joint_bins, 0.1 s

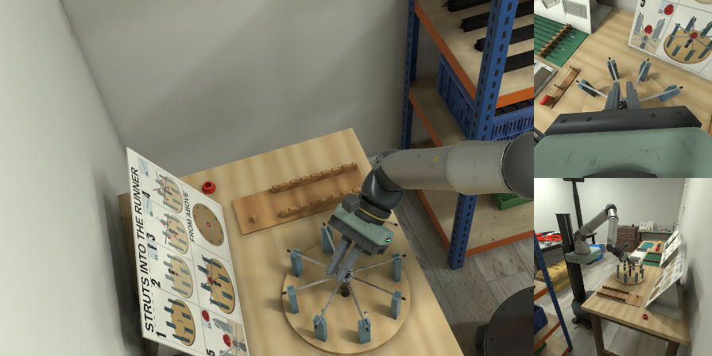R joints -21 50 -53 120 -66 -70 -135, 592 -75 128, 66 39 -64, 51 -86 0, 11. Torso joints 506. Base. Camera 782 581 1313, -8 -61 -79, -96 27 -11

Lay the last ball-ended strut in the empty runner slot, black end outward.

127 125 126 136 136 133 129 26 128 128 128 128
